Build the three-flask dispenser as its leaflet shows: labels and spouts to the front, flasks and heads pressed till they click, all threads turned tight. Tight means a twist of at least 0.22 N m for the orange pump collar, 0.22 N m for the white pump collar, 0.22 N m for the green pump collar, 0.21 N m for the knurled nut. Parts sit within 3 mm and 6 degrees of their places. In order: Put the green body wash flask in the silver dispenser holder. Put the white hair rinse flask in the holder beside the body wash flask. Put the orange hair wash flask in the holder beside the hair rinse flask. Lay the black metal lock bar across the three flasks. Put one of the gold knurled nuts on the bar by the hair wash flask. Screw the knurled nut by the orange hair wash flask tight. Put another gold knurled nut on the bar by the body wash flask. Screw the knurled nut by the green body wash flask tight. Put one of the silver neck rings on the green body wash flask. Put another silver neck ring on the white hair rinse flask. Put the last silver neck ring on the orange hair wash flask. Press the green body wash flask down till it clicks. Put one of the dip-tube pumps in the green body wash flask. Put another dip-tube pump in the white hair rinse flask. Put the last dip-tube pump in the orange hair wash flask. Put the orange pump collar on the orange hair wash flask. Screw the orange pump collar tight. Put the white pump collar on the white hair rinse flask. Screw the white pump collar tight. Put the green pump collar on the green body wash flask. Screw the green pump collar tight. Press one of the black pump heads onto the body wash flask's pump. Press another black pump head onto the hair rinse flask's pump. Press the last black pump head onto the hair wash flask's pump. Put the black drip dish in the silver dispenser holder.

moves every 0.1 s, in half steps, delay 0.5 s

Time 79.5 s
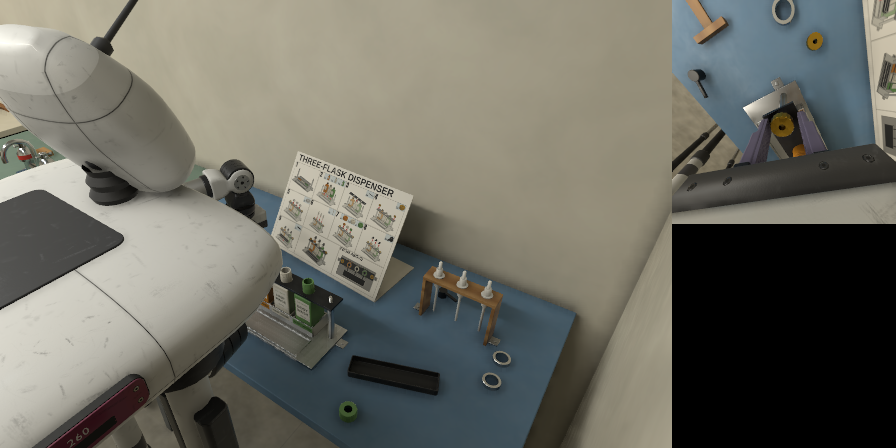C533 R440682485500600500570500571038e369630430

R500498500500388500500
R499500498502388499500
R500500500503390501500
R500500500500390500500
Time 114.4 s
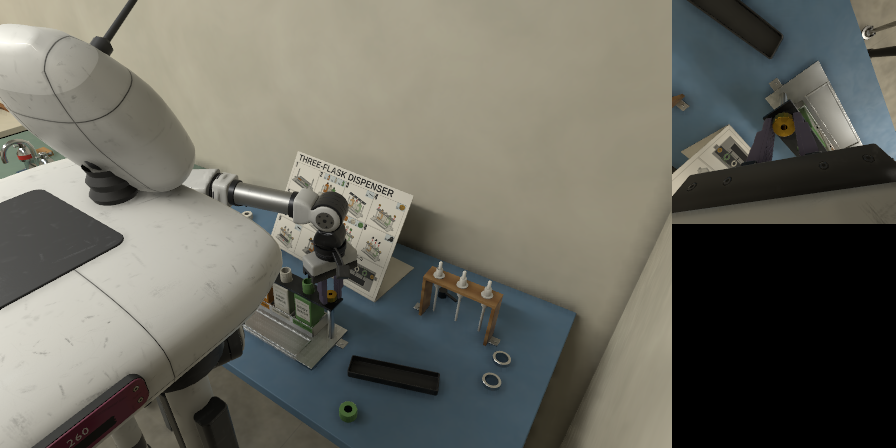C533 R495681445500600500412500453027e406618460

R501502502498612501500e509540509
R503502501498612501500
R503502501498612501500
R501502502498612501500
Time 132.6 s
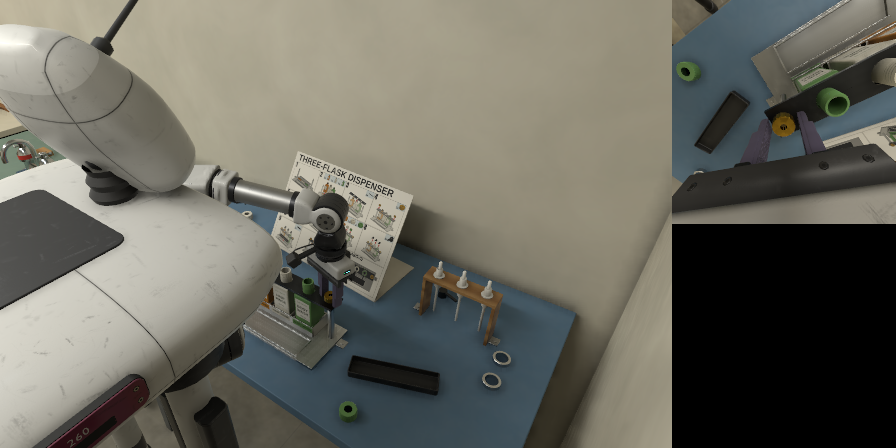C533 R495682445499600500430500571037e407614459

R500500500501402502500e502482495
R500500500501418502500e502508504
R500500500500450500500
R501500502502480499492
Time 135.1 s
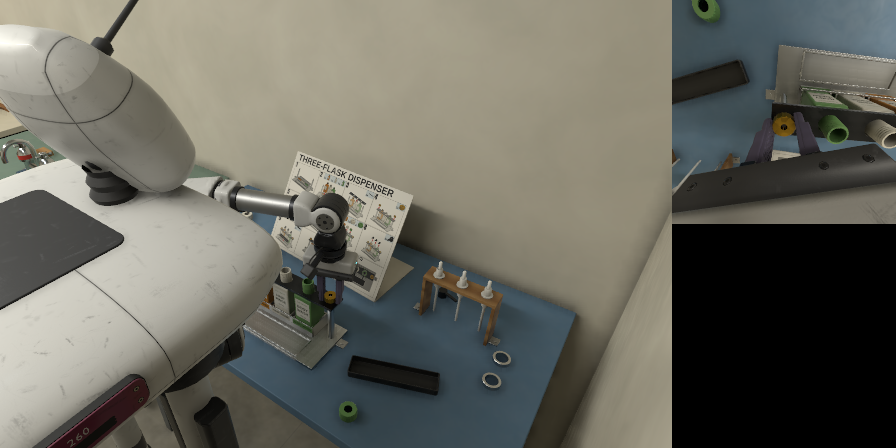C533 R495682445499600500407499537029e407625462

R501500502500614500500e503510501
R501500502498612501500e497494499
R501500502498612501500
R501500502498612501500
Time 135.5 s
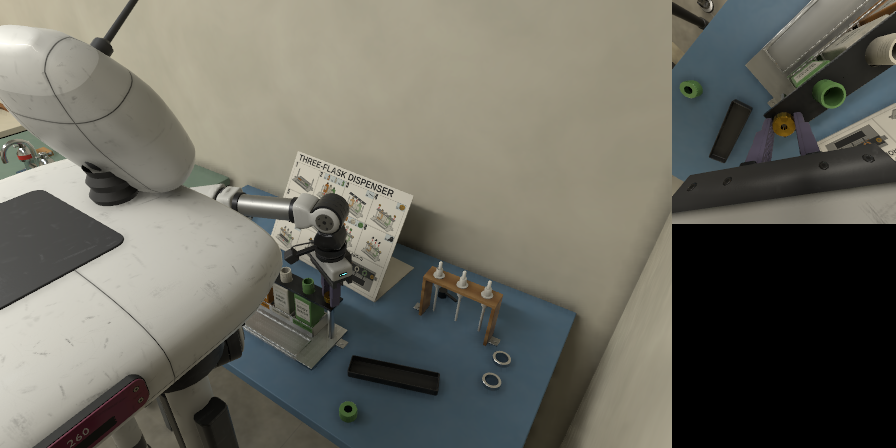C533 R495682445500600500461500592028e408632464

R503500501500612500500e496494500
R503500501500612500500
R503500501500612500500
R503500501498612501500
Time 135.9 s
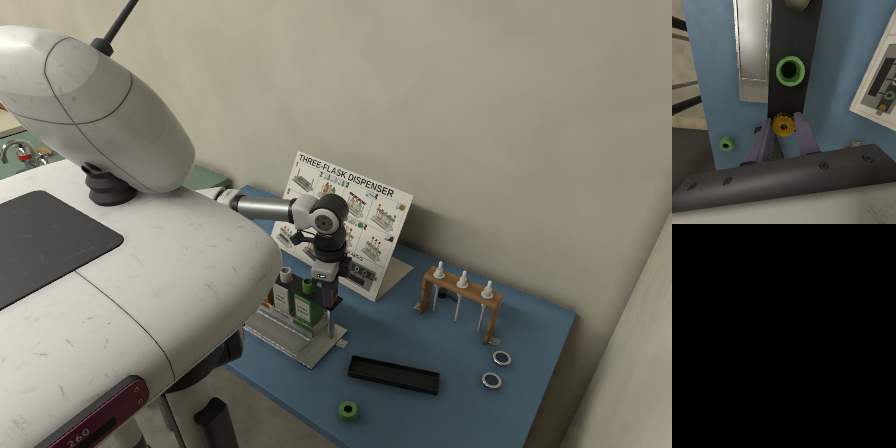C533 R495682445500600501530499596028e408635464

R503500501498612501500e497488499
R503500501498612501500e497484499
R503500501500612500500
R502500499500614500492e499512503
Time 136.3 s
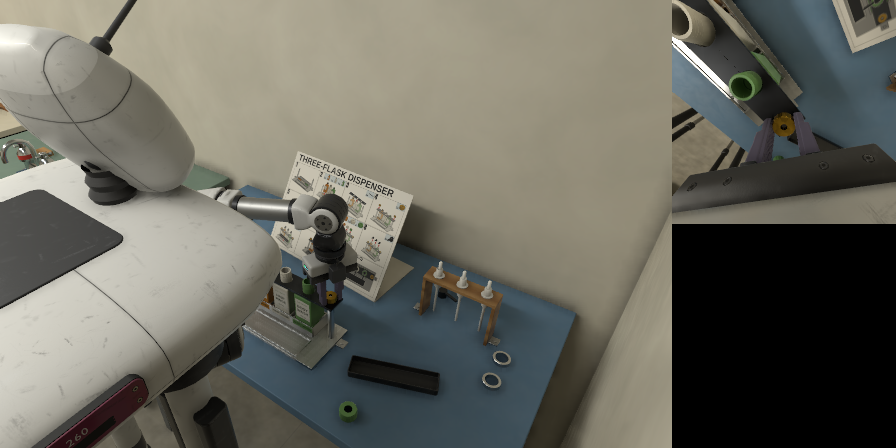C533 R495682445500600501589499546028e408635464

R502500499498614501500e496490500
R502500499498610501500
R500500500498598501500
R500500500498582501510
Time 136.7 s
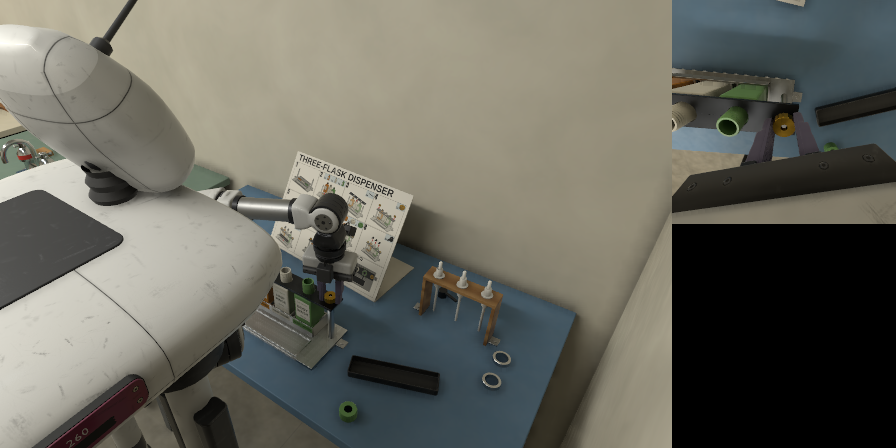C533 R495682445500600500595500470027e407636464

R500500500498542501500
R500500500498498501500
R500500500498456501500
R500500500500428500500
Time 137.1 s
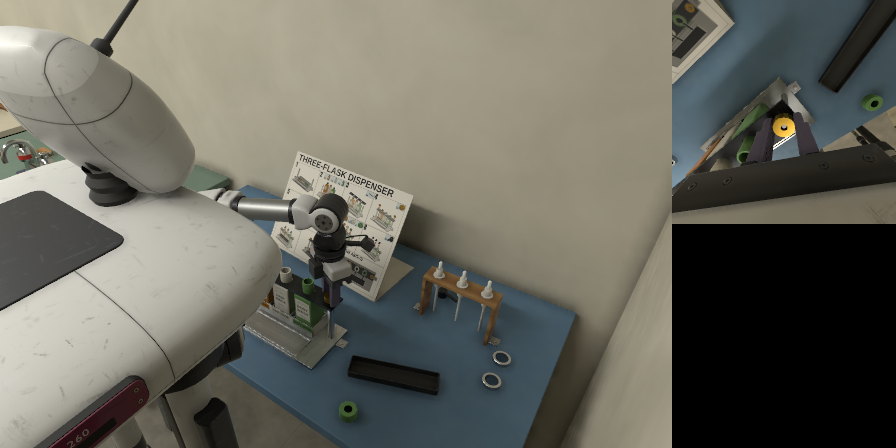C533 R495682445500600500538500407027e408636464

R500500500500406500500e493466494
R500500500500394500500
R500500500500388500500
R500500500500386500500
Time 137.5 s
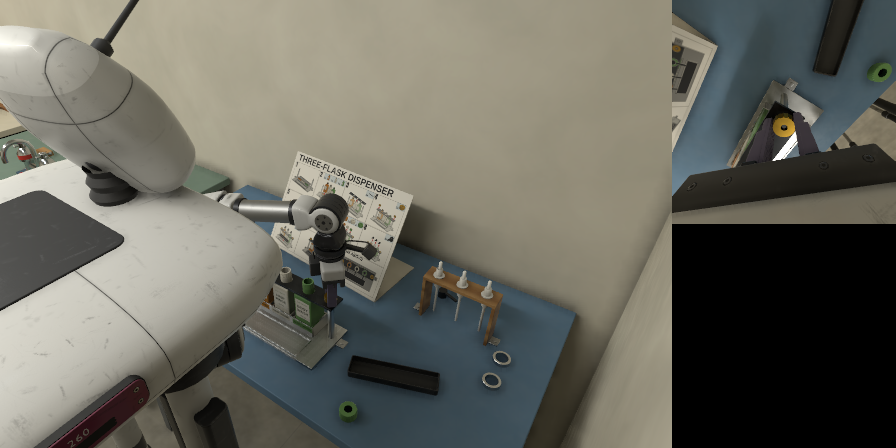C533 R495682445500600500518500402030e408639465

R500500500502386499500
R500500500502386499500
R500500500500388500500
R500500500499388498500
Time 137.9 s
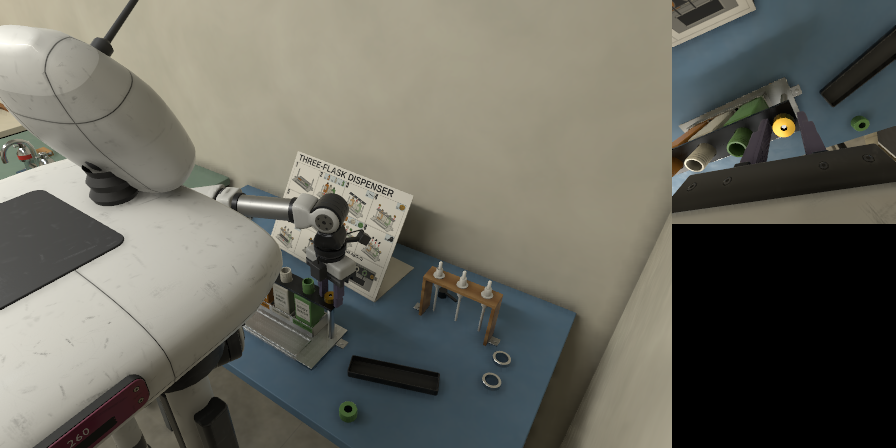C533 R495682445500600500569500427037e407633464

R500500500502386499500
R497498499502386499500
R500498500500386500500
R500500500500386500500
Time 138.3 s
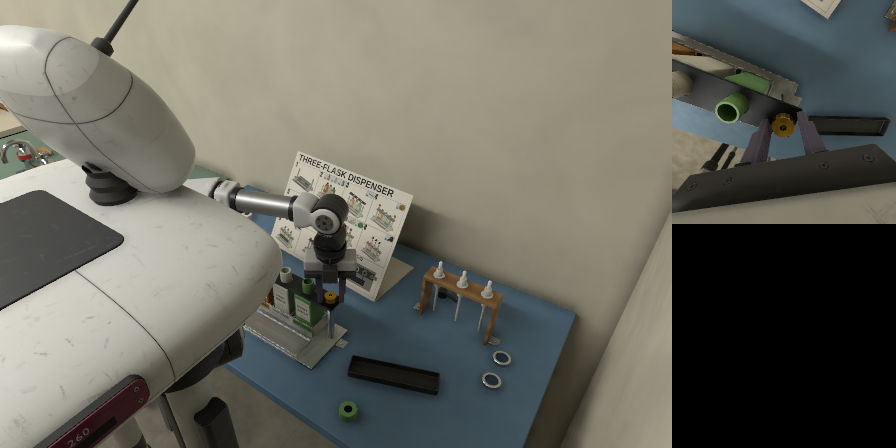C533 R495682445500600501600500509037e407626462

R500500500500386500500e501490497
R500500500502388499500e500500500
R500500500502388499500e497510503
R498500501502386499500e500504500
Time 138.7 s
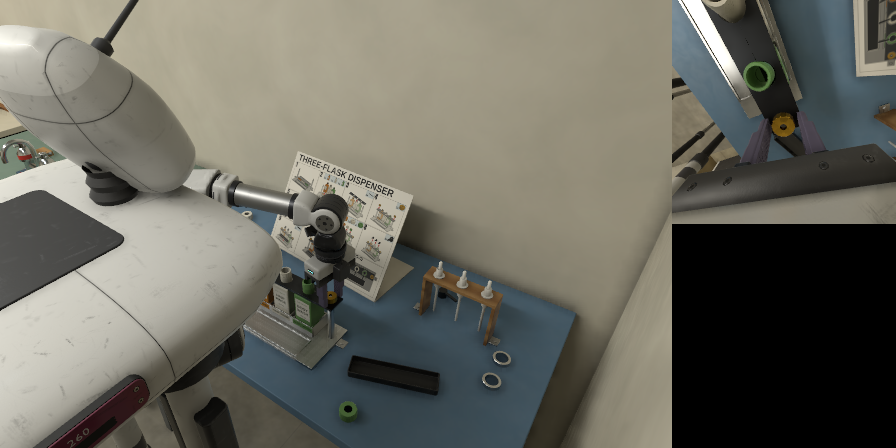C533 R495682445500600501563499577037e406618460

R500500500500386500500
R500500500500386500500e500500500
R500500500500386500500e500500500
R500500500502386499500e499510503
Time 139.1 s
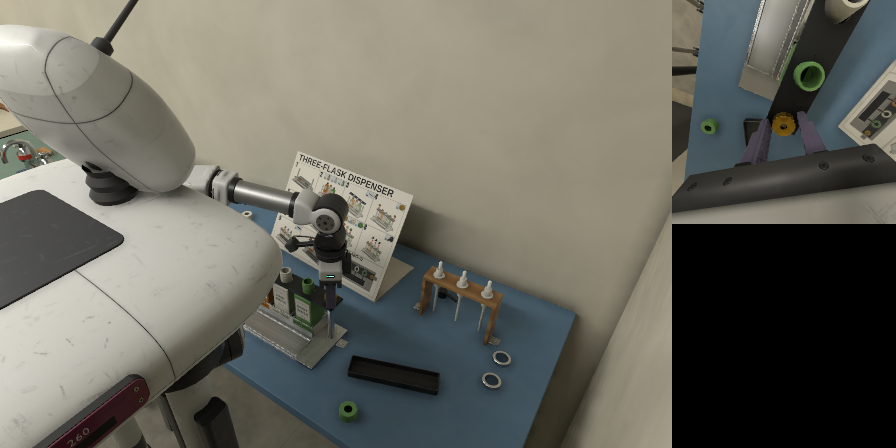C533 R495682445500600501489499599037e407614459

R500500500503386501500e501502502
R500500500501388502500
R500500500500388500500e500500500
R500500500500388500492e498502501
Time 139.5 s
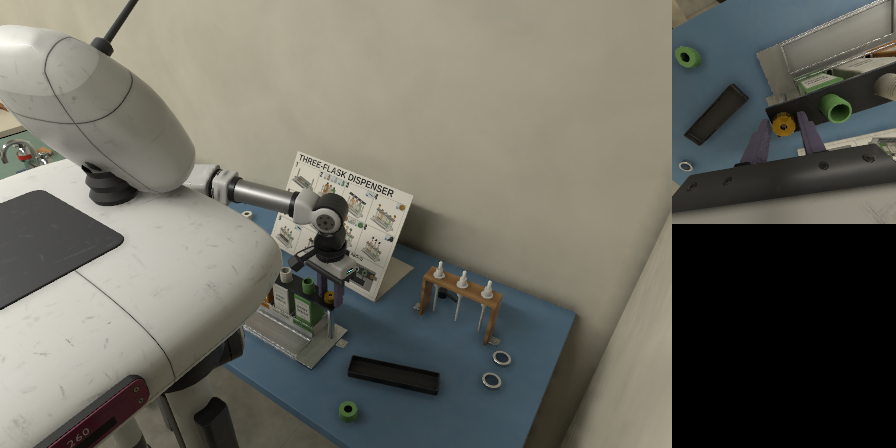C533 R495682445500600500421500561037e407614458

R500500500500400500500
R500500500501416502500
R500500500502450499500
R500500500502480499492
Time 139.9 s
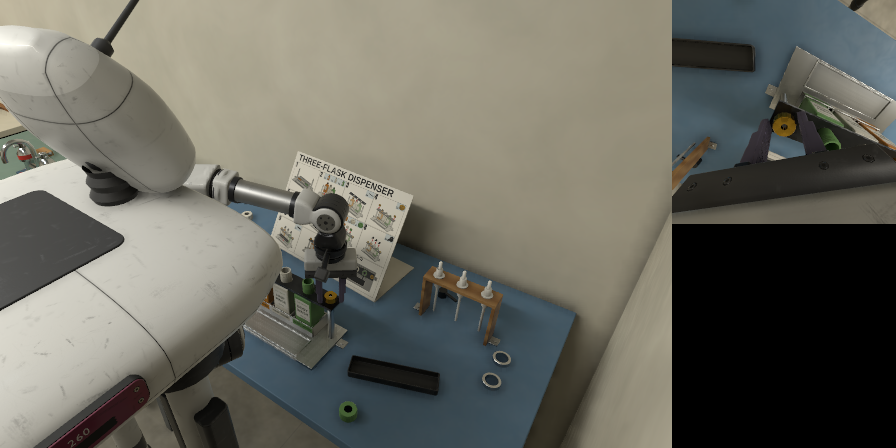C533 R495682445499600500401499486037e407613458

hold
R500500500498500501492
hold
hold
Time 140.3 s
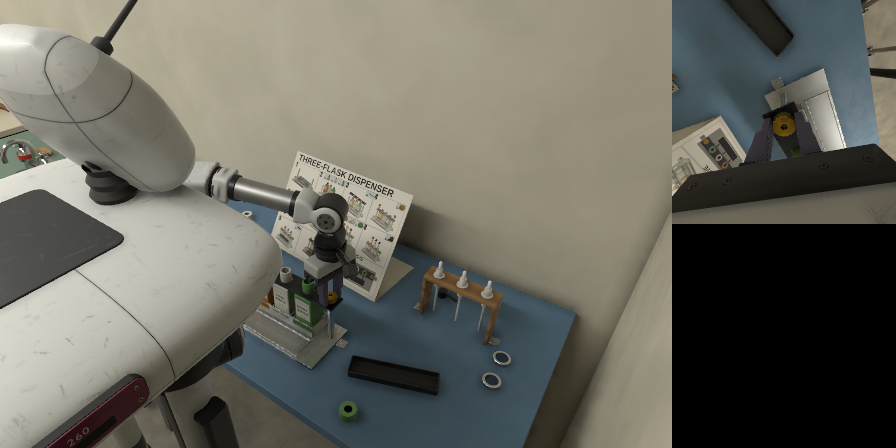C533 R495682445499600499430499428030e407611458

R500500500500510500500
R500500500500522500500
R500500500500548500500e500524509
R500500500500572500500
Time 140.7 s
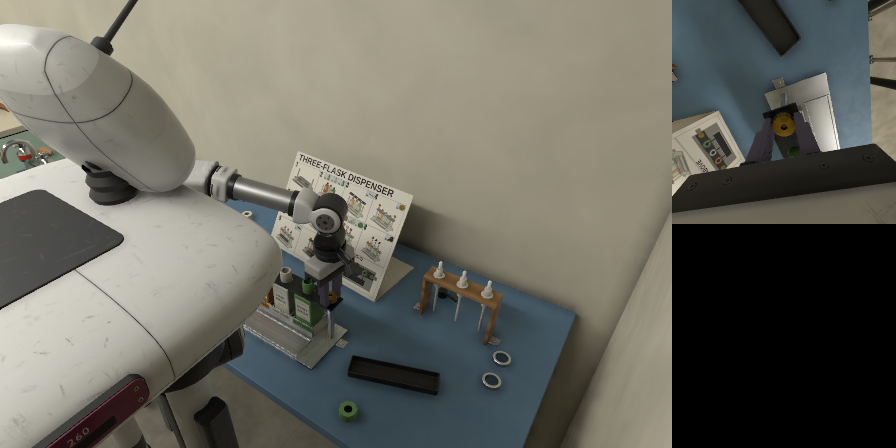C533 R495682445500600500433500426029e407610457

R500500500500594500500
R500500500498606501500
R500500500498612501500e502544514
R500500500498612501500
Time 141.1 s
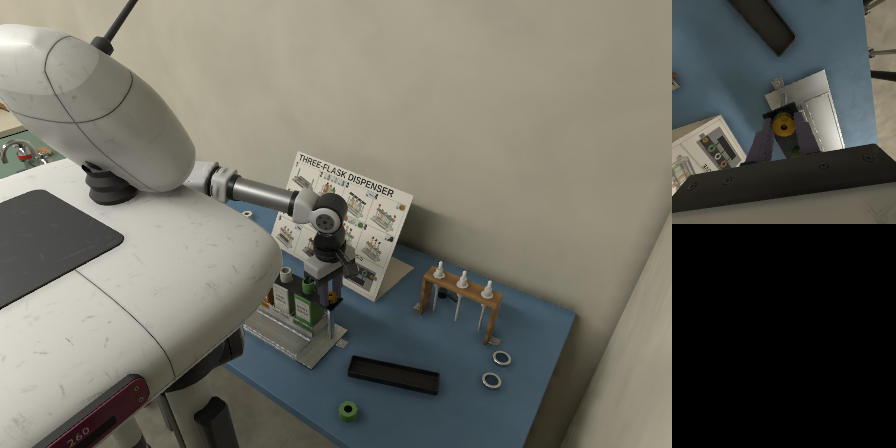C533 R495682445500600500426500433029e406611457

R500500500500614500500
R501500502500614500500
R501500502500614500500
R501500502500612500500
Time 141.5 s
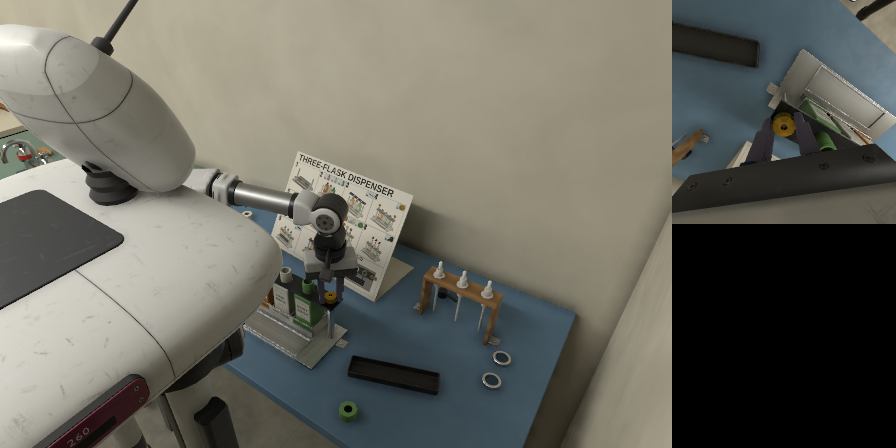C533 R495682445500600500401500484029e406617460

R501500502500612500500e501538508
R501500502498614501500
R501500502498614501500
R503500501498614501500
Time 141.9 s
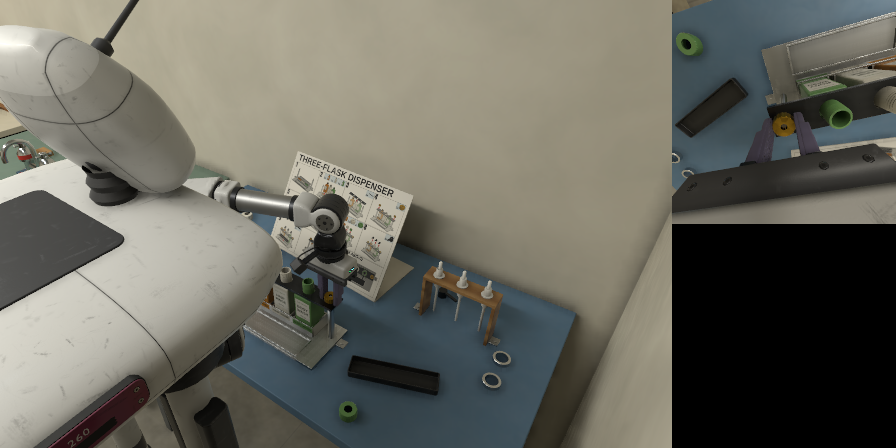C533 R495682445499600500426499567029e407625462

R501500502499612498500e502510499
R501500502497612499500e497494497
R501500502500612500500
R501500502500614500500
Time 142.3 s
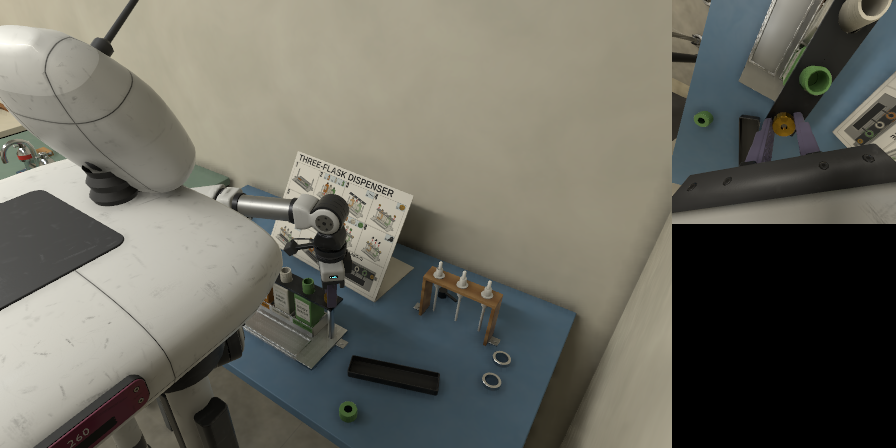C533 R495682445500600501487499599029e407632464

R503500501500614500500e503504501
R503500501498614501500e500492500
R503500501498614501500
R503500501500614500500
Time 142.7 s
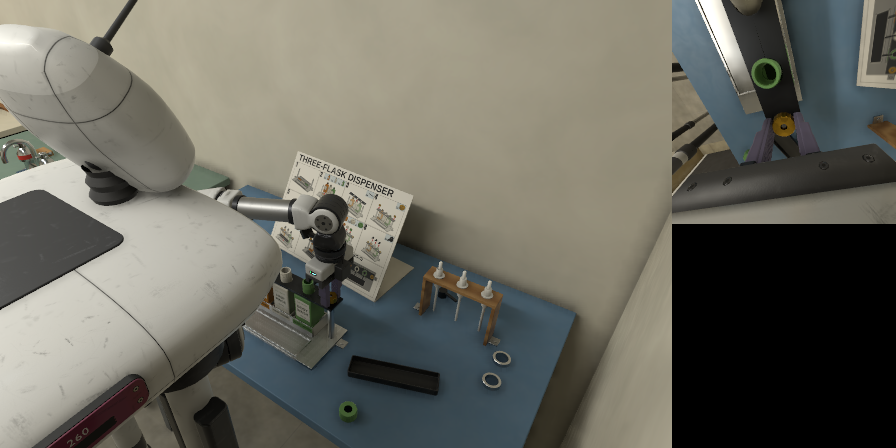C533 R495682445500600500561500579028e407635464

R503500501500612500500e500492500
R503500501500612500500e499482498
R503500501499614498500
R500500500500478500500e500502500
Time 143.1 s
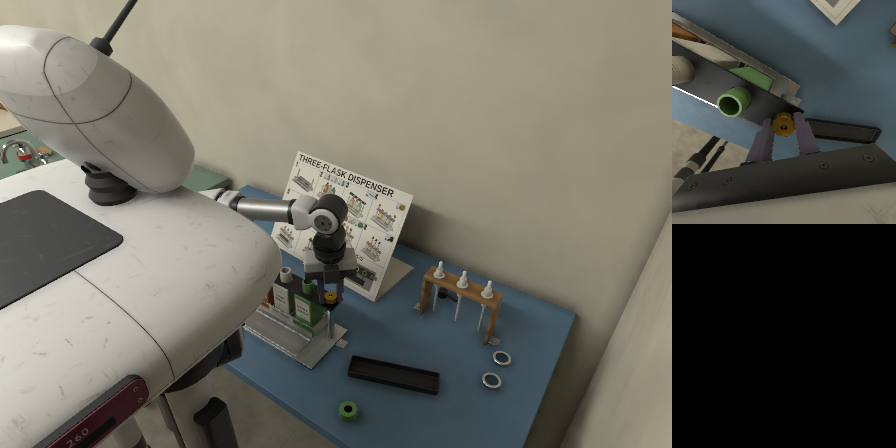C533 R494682445500600500599500511028e407636464

hold
hold
R499500498500490500492
hold
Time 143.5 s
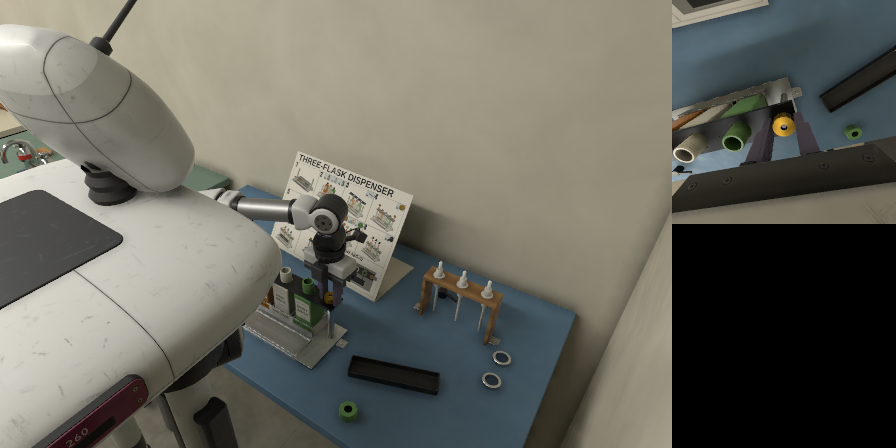C533 R495682445500600500572500430030e407636464

R500500500500504500490
R500500500500514500500
R500500500500522500500
R500500500500518500500
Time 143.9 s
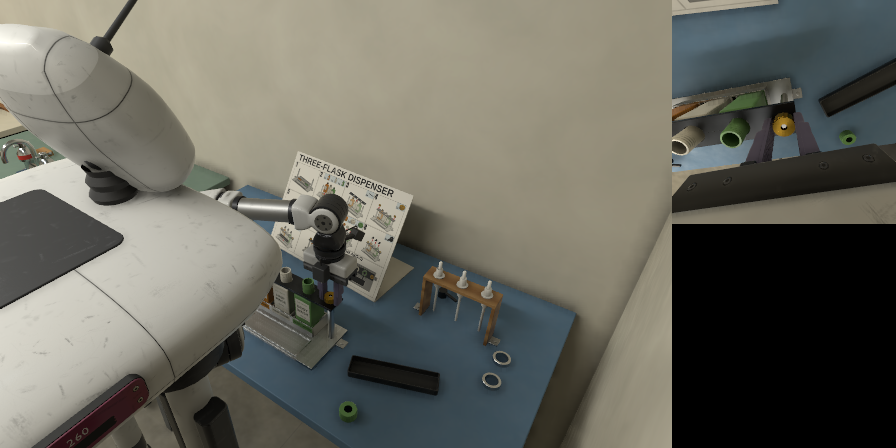C533 R494682445500600500584500446028e407636464

hold
hold
hold
hold
R500500500500506500513
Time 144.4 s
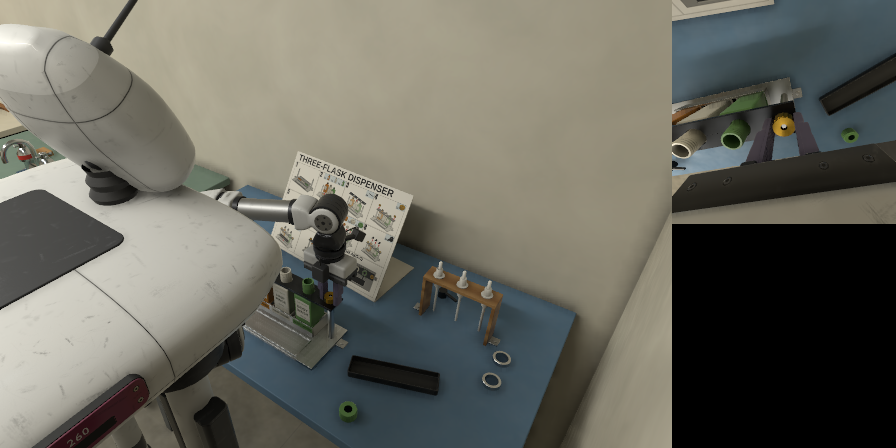C533 R494682445500600500581500441028e407637464

hold
hold
hold
hold
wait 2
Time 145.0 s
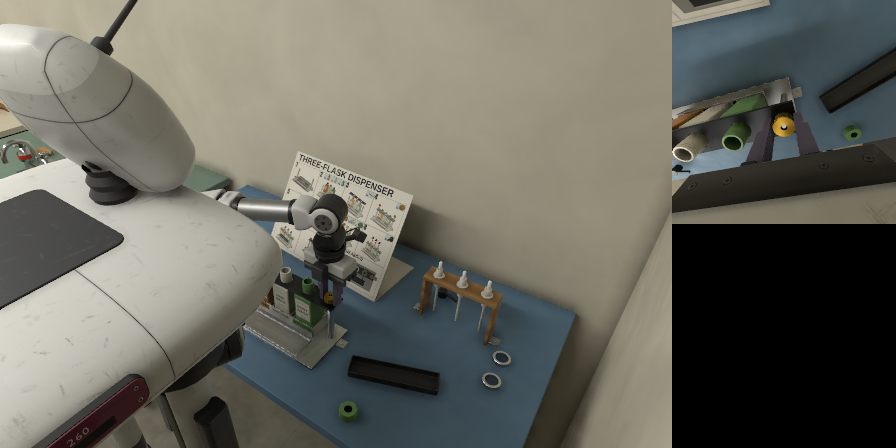C533 R494682445500600500579500439028e407637464

hold
R502474499
R505452498500498500500e507450497
R534448493502492499500e532424503
R567464488504484498500e567428514
R596492483505478498500
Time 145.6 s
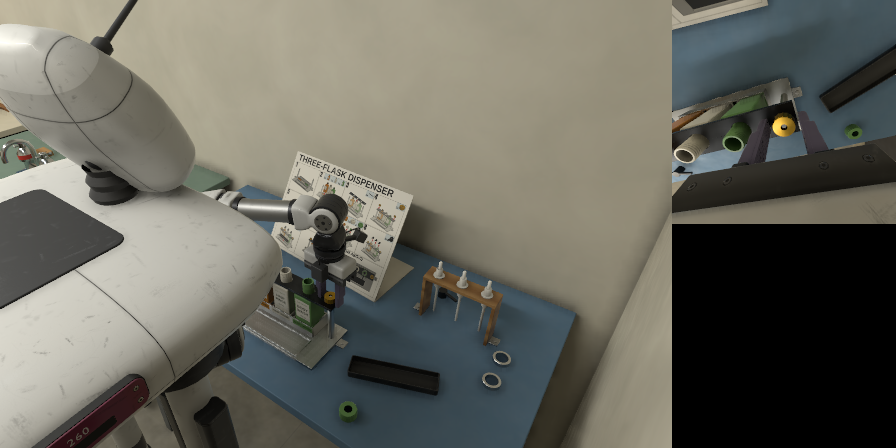C533 R494682445500600500578500437041e408637464

R606516481505476496518
R609530479505476496500
R612532480505476496500
R612534480507476497500
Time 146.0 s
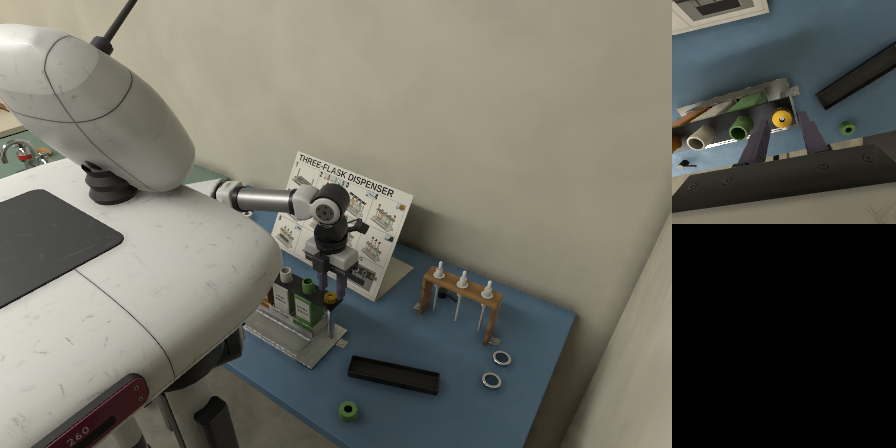C533 R497675444501600501579500439041e410628464

R612534480507476497500
R611532479506476495500
R611532479506474495500
R612534480507474497500
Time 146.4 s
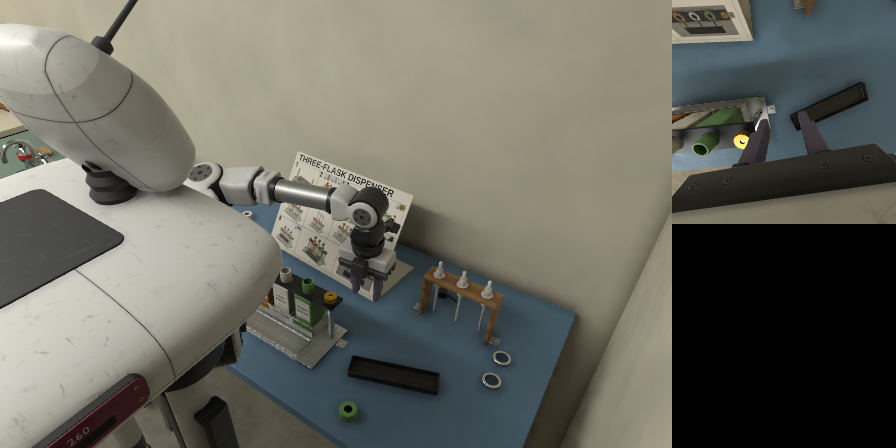C533 R517676441502600504588500452045e432621469

R612534480507476497500
R612534480507476497500
R610534481507476497500
R609534479508476499500
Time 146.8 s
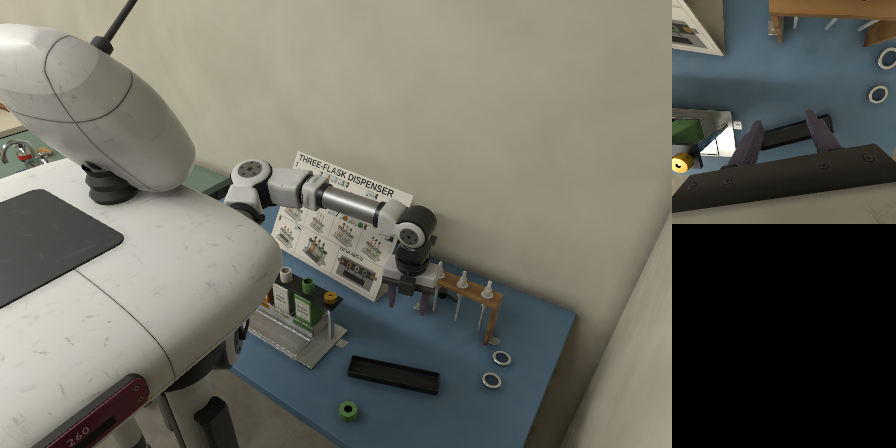C533 R540683437502600508595501468059e457621469

R607538480508476499500
R602550483508476499500
R587562485506478499500
R559566491505484498500
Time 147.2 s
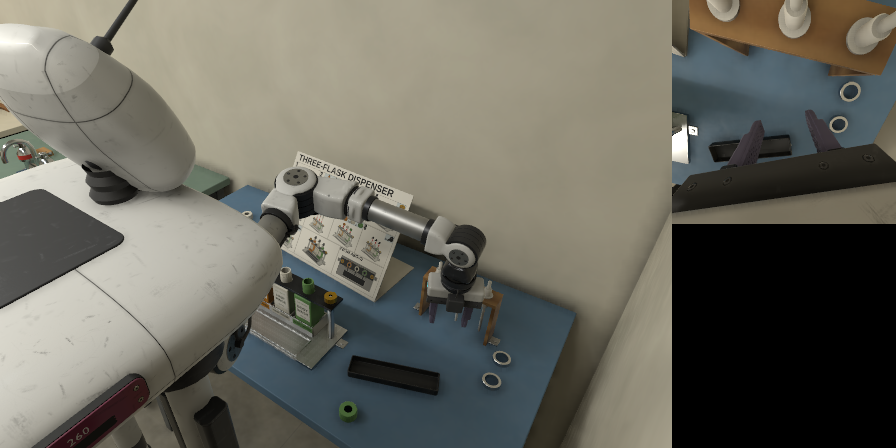C533 R560688433502599513598501483059e481623462

R531558495504490498500
R509536500
R503516501
hold
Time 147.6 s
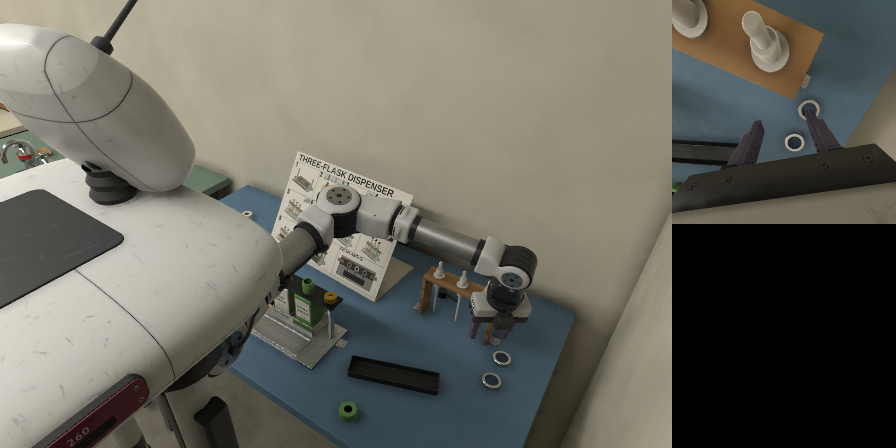C533 R585697429499598518600501502059e502629450

hold
R498510501
R498520501
R498528501
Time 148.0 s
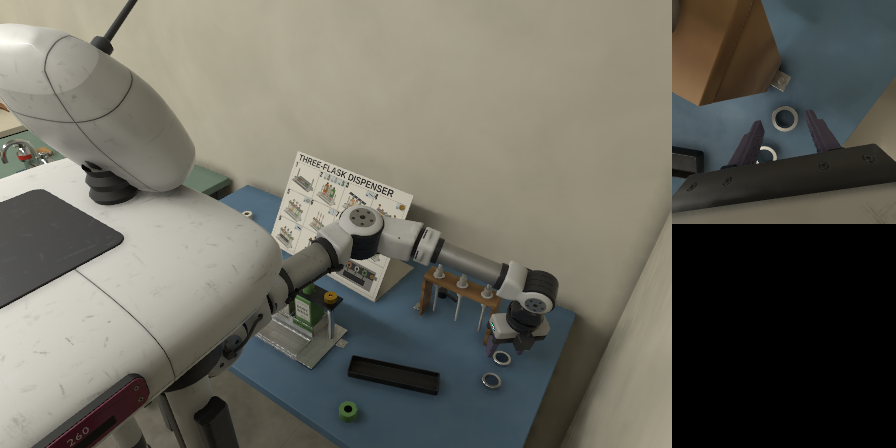C533 R593708428497598520599501510059e510635443

R500524500
R500514500
hold
hold
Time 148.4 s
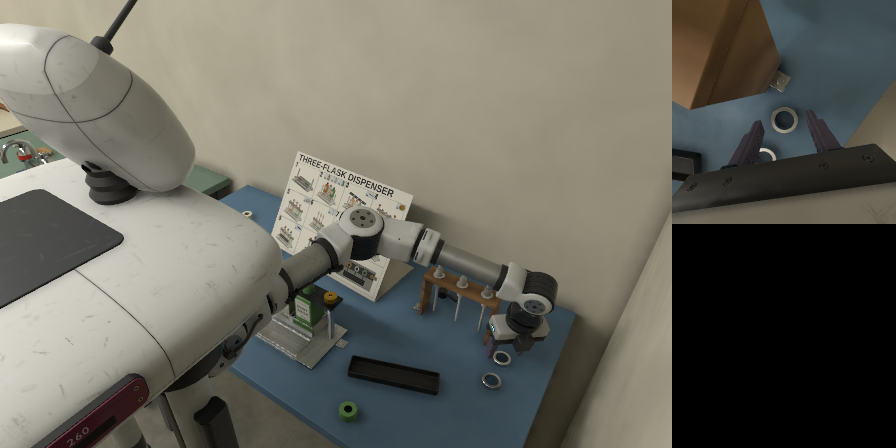C533 R593709428498598520599500510059e510636444

R500500500501500497460
R500500500501500497460
R500500500500500500460
R502500499498500501460
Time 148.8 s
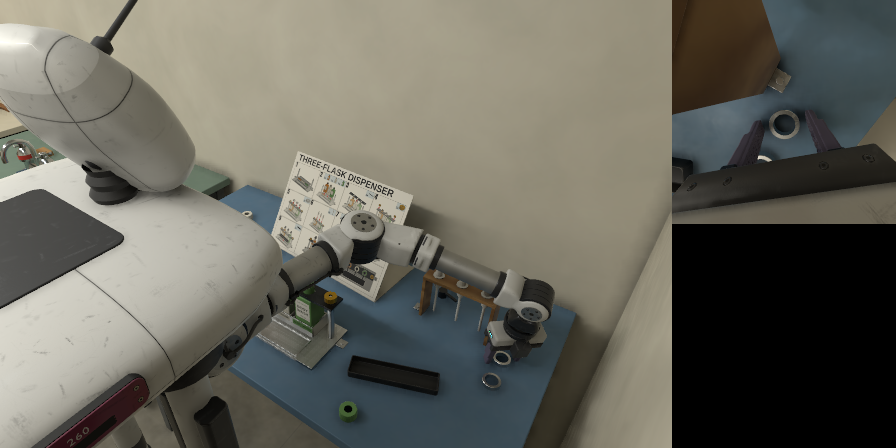C533 R593713428498598520599500510059e511638444

R502500499500500500461
hold
hold
hold
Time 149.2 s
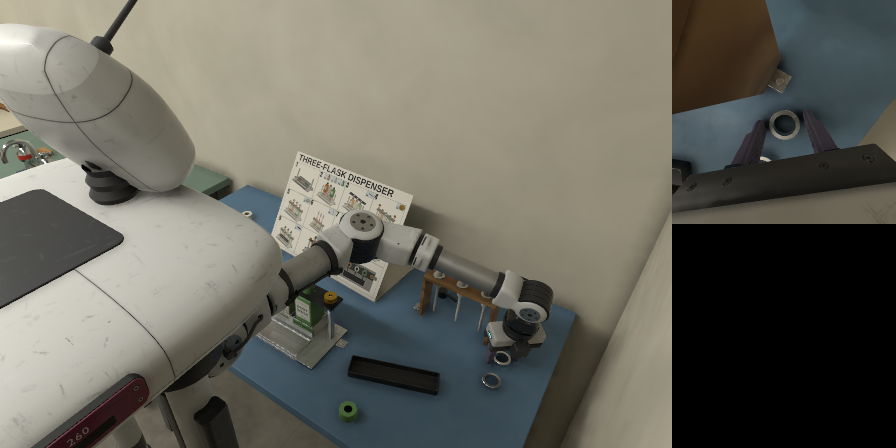C533 R593714428499598521599499510046e510638444

hold
hold
R498476501
R492448501
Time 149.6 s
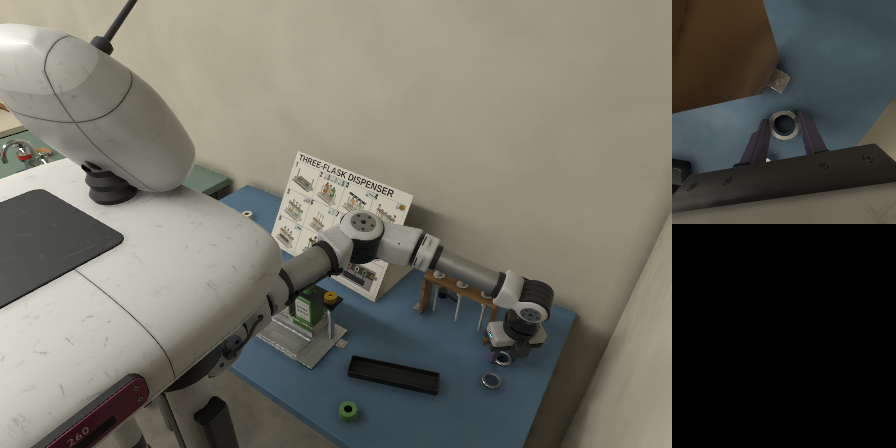C533 R593713428498598521599499510039e510638444

R471422509
R447416513
R422424522
R408442524499498503500
R396458527
R391466527
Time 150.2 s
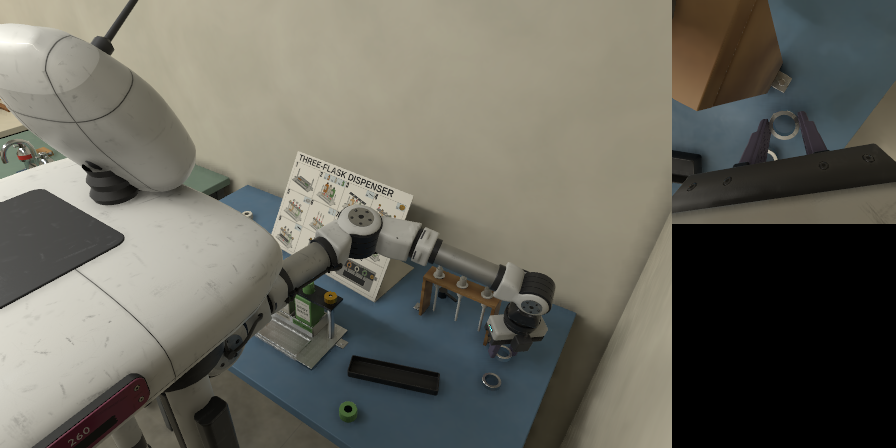C533 R592707428499598521599499510039e509635444

R390472528
R390474528e398480541
R388474528
R388474528
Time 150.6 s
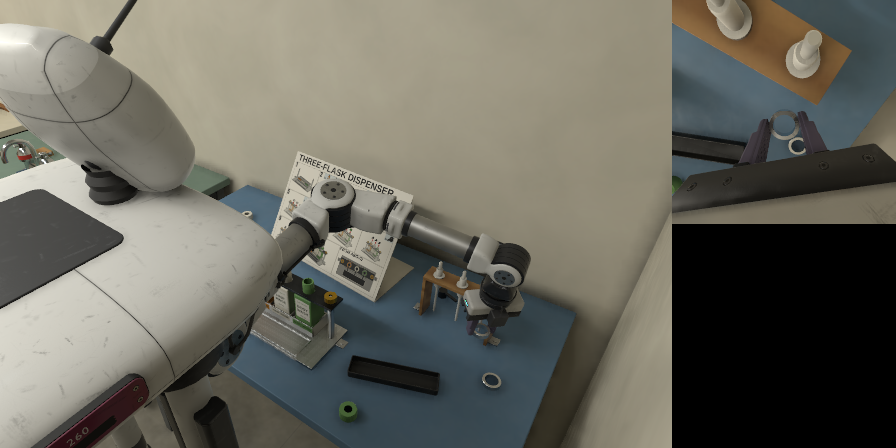C533 R576693432499598521599499511039e497625453

R390474528
R390474528
R390474528
R390474528
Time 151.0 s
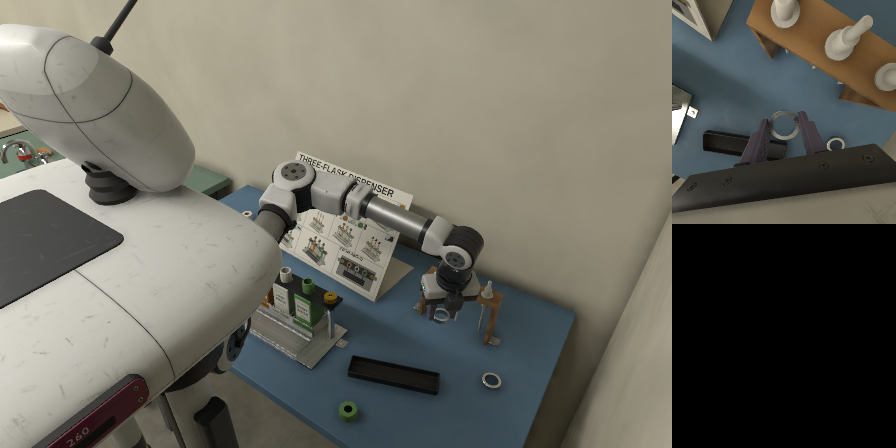C533 R556687437499598521599499511039e477619463

R390474528
R390474528498500501500
R390472528
R390474528
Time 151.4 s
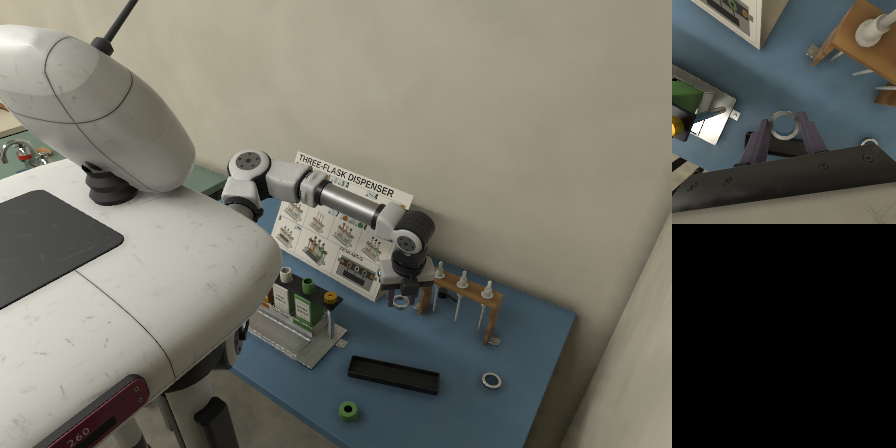C533 R531681443498598521599499511039e454614467

R390476528
R394480528
R416494522
R441508515
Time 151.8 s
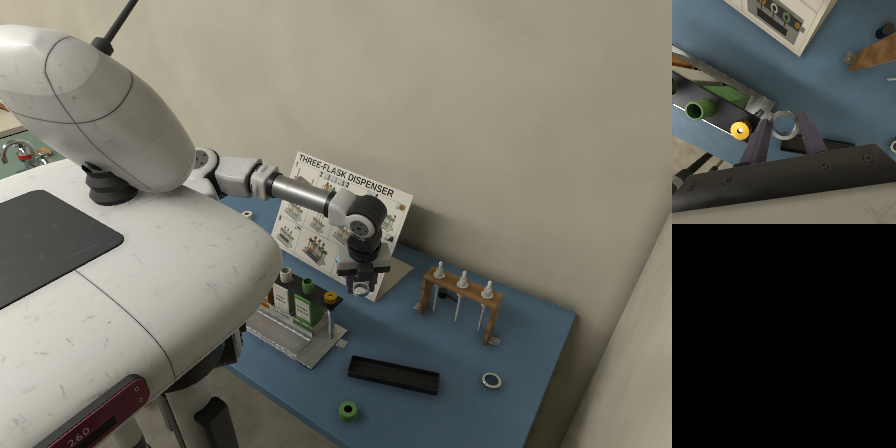C533 R509676448499598521599499511039e428612465

R471510509
R490506502
hold
hold
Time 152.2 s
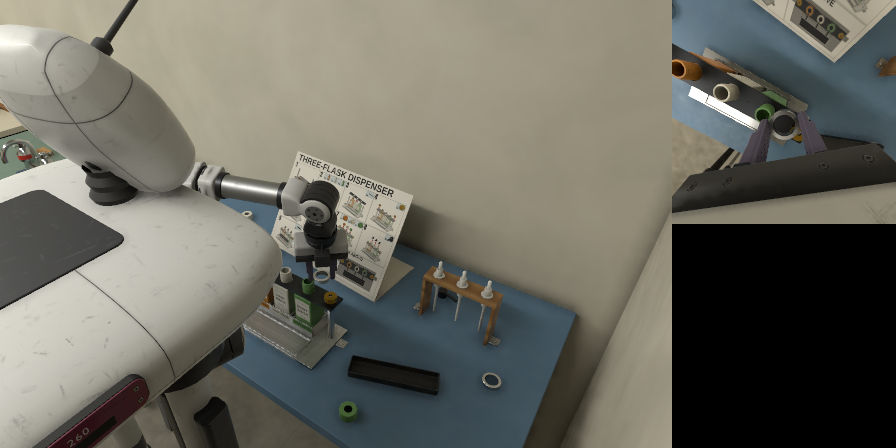C533 R489671453499598521599499511039e402614456

hold
R500504500
R498508501
R499512503
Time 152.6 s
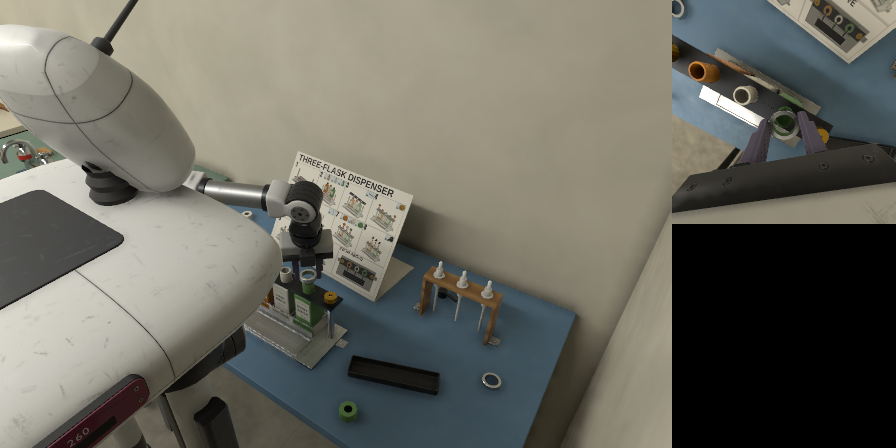C533 R481673455498598521599500511039e393617451

R499512503
R500512500
R500512500
R500512500
R500512500
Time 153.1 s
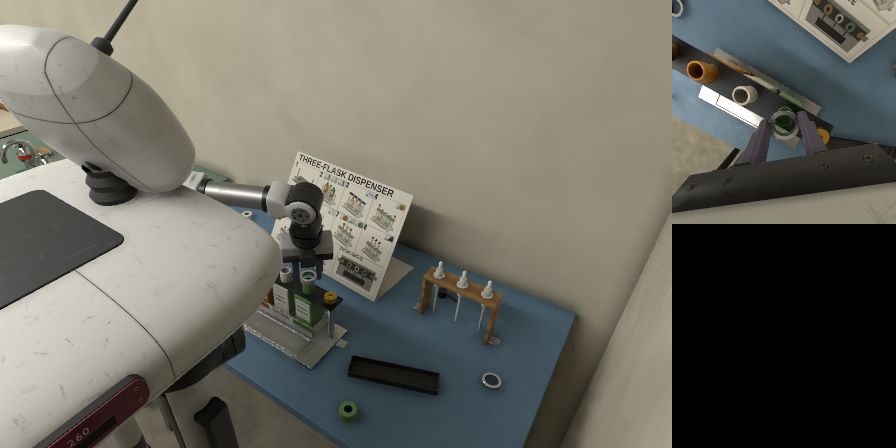C533 R481674455498598521599500511039e393617452

R500516500
R500518500498500501500
R501520502
R500516500
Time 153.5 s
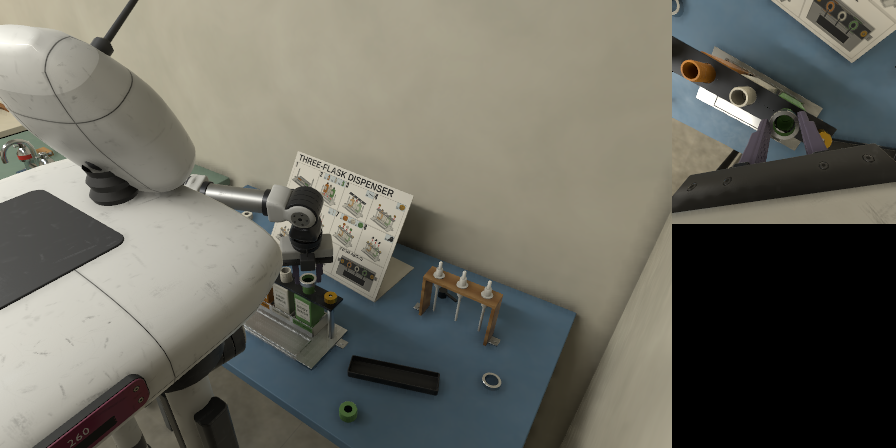C533 R481676455498598521599500511039e393618452

R500500500
R500498500
hold
hold
